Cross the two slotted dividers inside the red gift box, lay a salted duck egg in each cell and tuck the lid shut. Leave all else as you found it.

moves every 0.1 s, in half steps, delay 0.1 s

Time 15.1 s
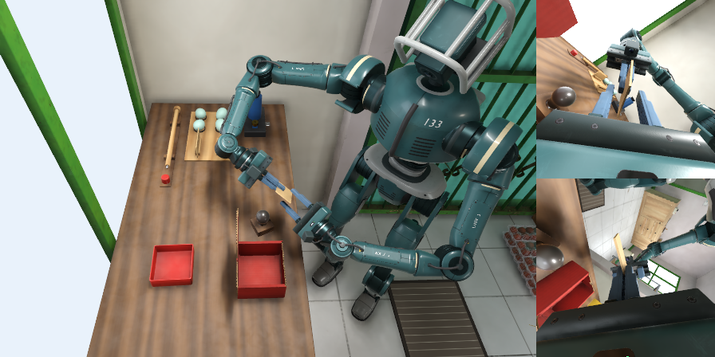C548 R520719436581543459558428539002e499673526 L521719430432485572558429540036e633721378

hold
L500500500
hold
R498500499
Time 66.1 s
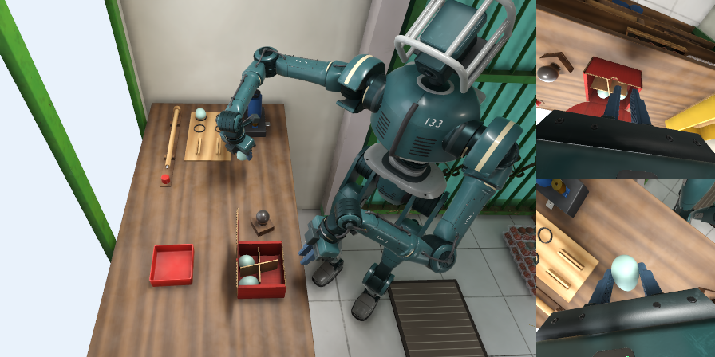C548 R489734487518594530580504439043e504674540 L534730382459591496510500400018e622717381

R535498392490506506500e477500429 L518494492500504500500
R534498394492504507500
R534498394492504507500
R533498391490506506500
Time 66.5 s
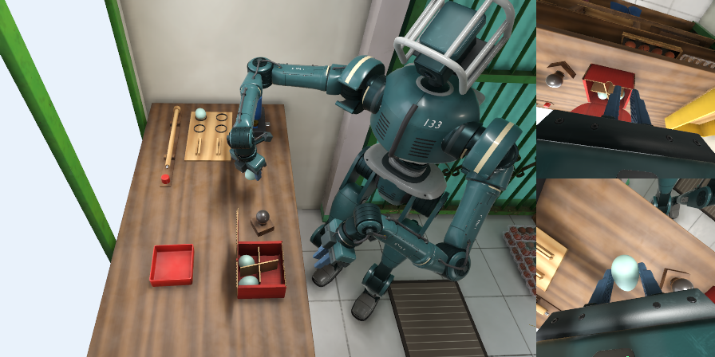C548 R497734463515596523577503436043e499675525 L541727380458591498505500400018e628718377

R532500390490506506500
R526502392490504506500
R524502391490504506500
R522502391492506507500
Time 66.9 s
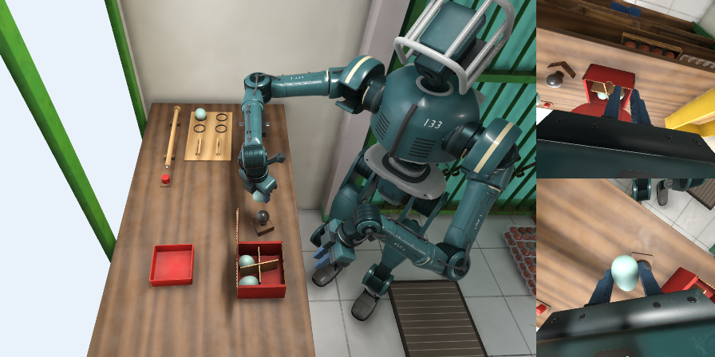C548 R504734439511598516574503433043e498678505 L541727380458591498505500400018e627718377

R517504391492506507500
R514504389489504508500e524496408
R513504387489504508500
R510504388491506509500
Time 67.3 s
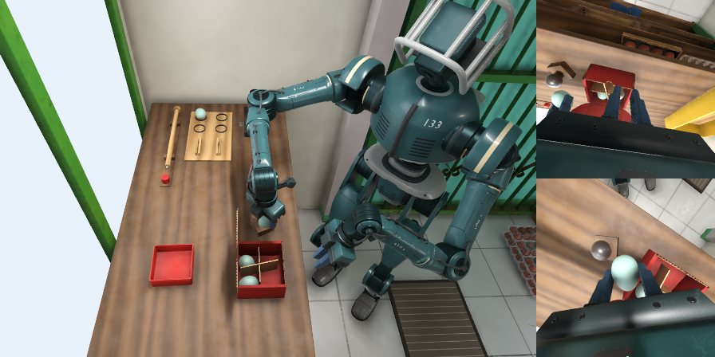C548 R508735412506599509571502430043e504678479 L541727379458591498505500400018e627717377

R510506388491506509500
R509506389489504508500
R507504397490504506500
R503500436
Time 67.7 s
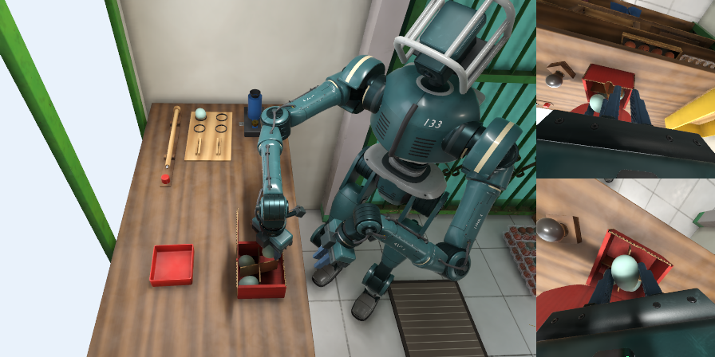C548 R511736387502600502568500427043e517679459 L541727379458591498505500400018e628717377

R501498478
hold
R497500501
R497500501499500502500
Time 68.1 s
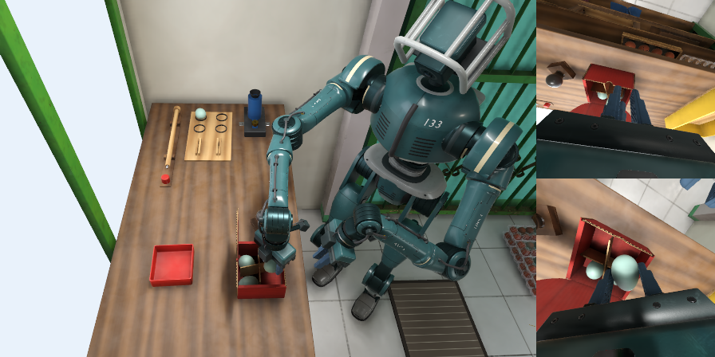C548 R511736382501600501567500426043e519678456 L541727380458591498505500400018e627717377

hold
hold
hold
R500500500
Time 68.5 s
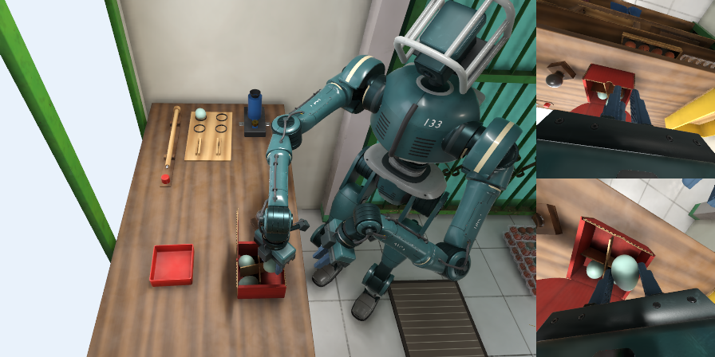C548 R511736382500600500567500426043e519679456 L541727379458591498505500400018e628717377

R500512500500502500500
R503530499500506500500
R504540500498508499500
R504538500
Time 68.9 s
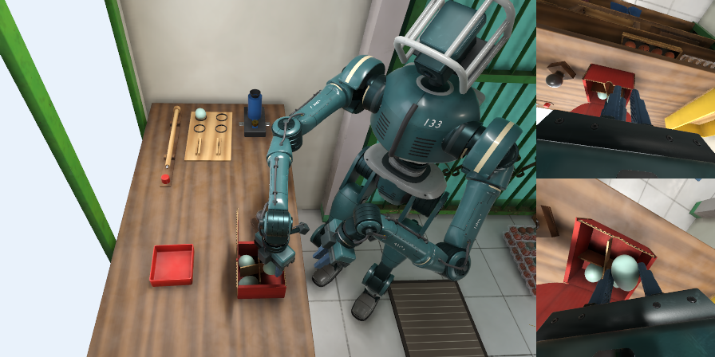C548 R512742382500600500564500423043e520682456 L541727379458591498505500400018e628717377

R502534501
R500532500e506506494
R500530500e506506494
R500528500
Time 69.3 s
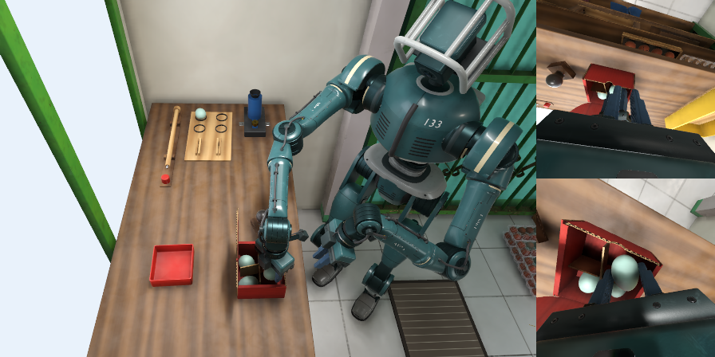C548 R512748382501600500564499423043e520684456 L541727379458591498505500400018e628717377

R502530501
R500528500
R500526500
R500524500
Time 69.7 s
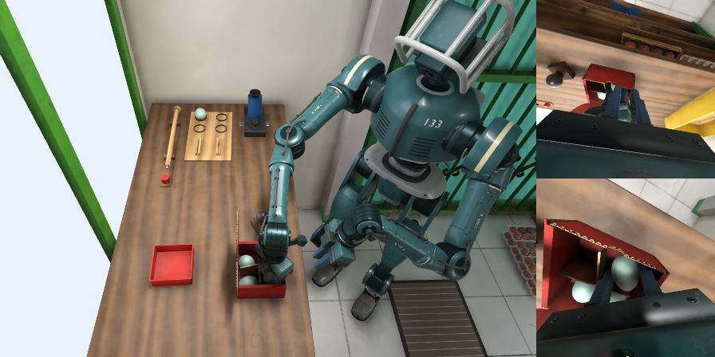C548 R512755382501600499564499423043e522687456 L541727379458591498505500400018e628717377

R500522500
R500512500
R500504500
hold
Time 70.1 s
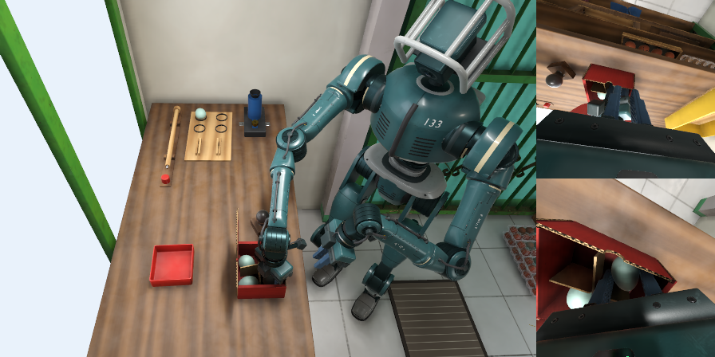C548 R512759382501600499564499423043e524689455 L541727379458591498505500400018e628717377

R500500500502500501504
hold
R500498500500500500500
hold
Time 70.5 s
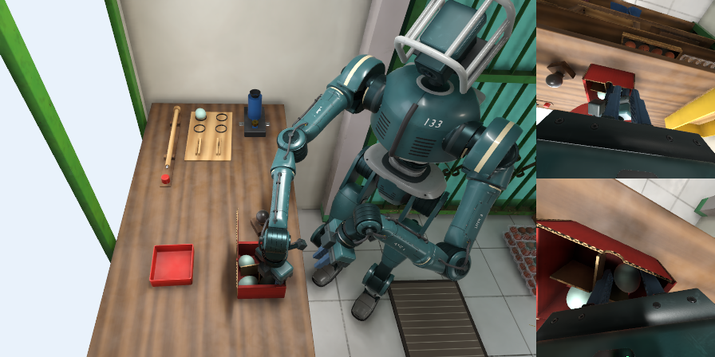C548 R512758382500600500564500423047e524689455 L541727379458591498505500400018e628717377

hold
hold
hold
hold
R500482500
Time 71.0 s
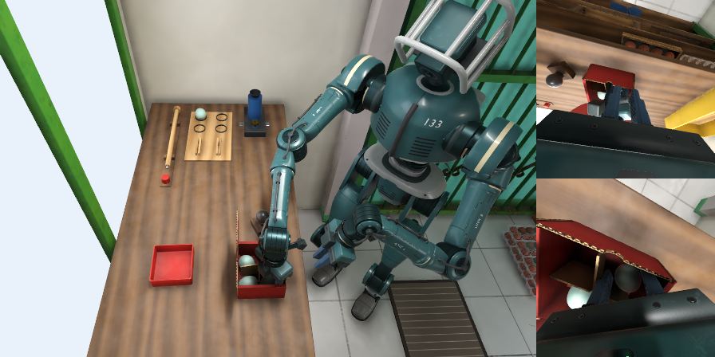C548 R512758382500600500564500423047e524689455 L541727379458591498505500400018e628717377

R501460498
R501436498
R502424501
R497424510500504500500
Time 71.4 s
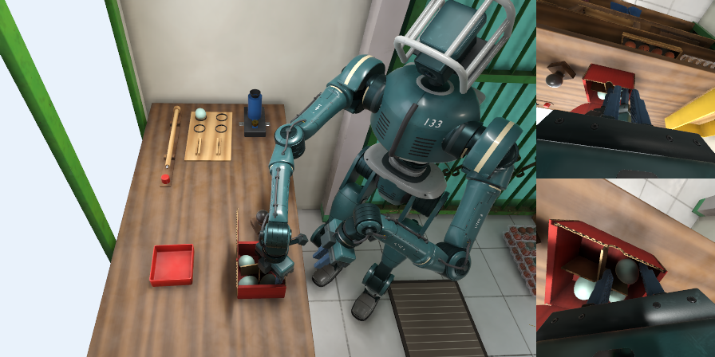C548 R512748382500600500564500423047e520683456 L541727379458591498505500400018e628717377

R496432525501508503500e466464529
R491452554502514505500e450470555
R488474582502520508511 L495502502
R482490602503526511500 L471512512499496497500
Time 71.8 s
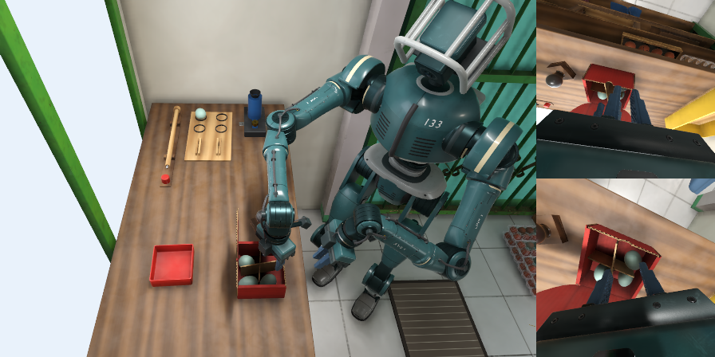C548 R511735390497600500558502418047e510677468 L541727379458591498505500400018e627717377

R482498610505530512500 L448522522500492496500
R481500612505530512500 L436526527500490496500
R481500612505528512500 L436528527501490494500
R476500612505528512500 L435526529501488494500
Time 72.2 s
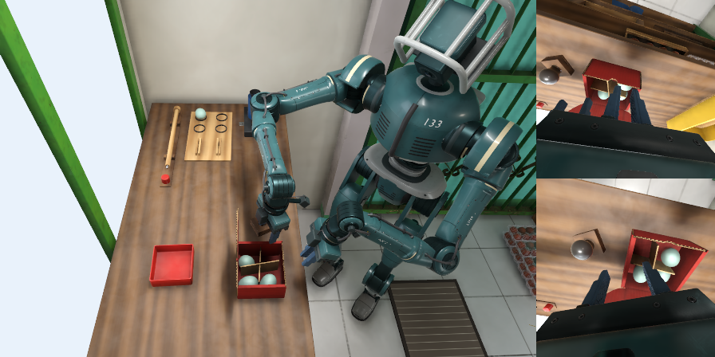C548 R507734411489599503541508409058e502677484 L531732383461592496510500400018e619716381

R472502612505530512500e481492590 L435526529500488496500
R468504610505530512500e487488593 L435528529500490496500
R465504608505530512500 L440526527500490496500
R459504607505530512500 L464514517
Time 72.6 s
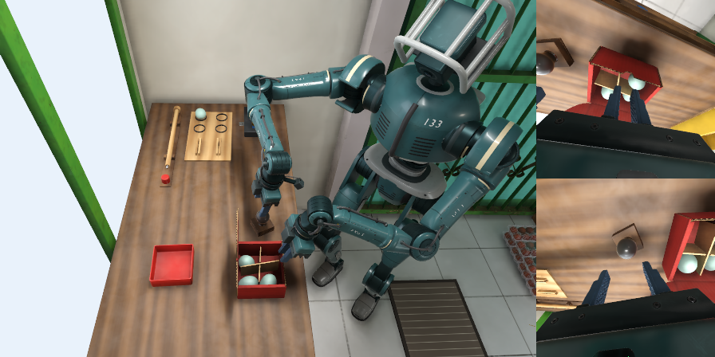C548 R500734438480597510516514402058e498675509 L515739390466594494519500402018e604710392

R454506607505530512500 L488504505
R453506604505528512500 L498500499
R450506602504528514500
R449506604504528514500
